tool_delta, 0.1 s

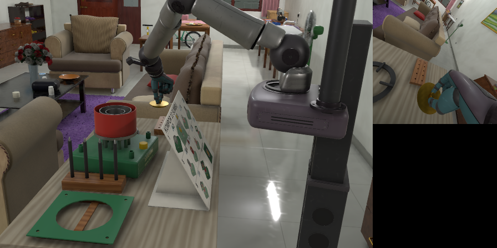R -98 471 1559, 0 100 0, 41 0 91, 4, tips 15 33 124, 16 58 125, 6 45 63, -10 43 56, -22 42 51. Base. Camera 666, 1 35 94, 100 -3 0

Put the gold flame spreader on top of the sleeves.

R517430468500500500496t501510496i502490496m500500500r500500500l501500501
